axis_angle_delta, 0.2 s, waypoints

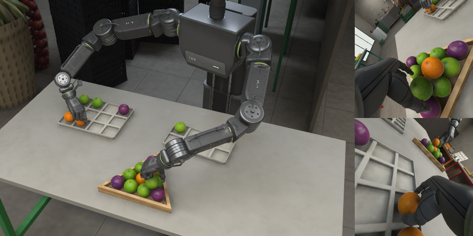R 480 -431 36, 0 1 -100, 27 96 1, 31, tips 13 10 105, 13 69 105, 5 37 59, -8 34 53, -17 33 47. L 624 85 103, 1 0 -100, -33 94 0, 47, tips 13 1 105, 12 -79 105, 5 -37 58, -8 -34 50, -18 -33 46. Base. Camera 1379 689 1191, -64 -42 -64, -56 83 1

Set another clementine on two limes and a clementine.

right position: -0.1 0.1 0.1; rotation: 0.16 0.37 -0.91 0.6; gripper: 1.6; thumb: 0.1 1.2 -0.1; index: 0.1 -1.1 -0.1; middle: 0.0 0.0 -0.2; ring: 0.0 0.0 -0.2; little: 0.1 0.0 -0.1
left position: -2.5 0.2 2.8; rotation: -0.31 0.64 0.70 0.2; gripper: 4.7; thumb: 0.0 0.1 0.0; index: 0.0 -0.1 0.0; middle: 0.0 0.0 0.4; ring: 0.0 0.1 0.3; little: 0.0 0.0 0.3
base: 0.0 0.1 0.0
